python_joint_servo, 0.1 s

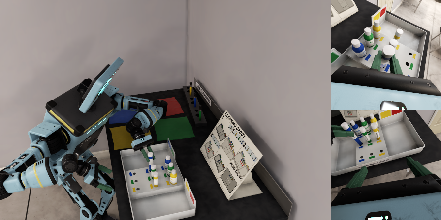R joints 128 87 -83 136 -92 49 -166, 468 -272 153, 61 48 -64, 62 -78 0, 110. L joints 114 24 -78 120 -142 78 -114, 547 -19 126, 73 -38 -57, -47 -88 -1, 22. Torso joints 342. Base. Camera 1242 -1085 1216, -42 74 -53, 88 48 -2
right.servo_j([2.225, 1.516, -1.444, 2.366, -1.599, 0.864, -2.893])
right.gripper.move(0.110)
left.servo_j([1.987, 0.427, -1.364, 2.088, -2.486, 1.359, -1.981])
left.gripper.move(0.022)
torso.move(0.342)
base.move(0.000, 0.000, 0.000)

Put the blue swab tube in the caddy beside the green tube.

left.servo_j([1.983, 0.429, -1.368, 2.088, -2.492, 1.355, -1.981])
left.gripper.move(0.015)
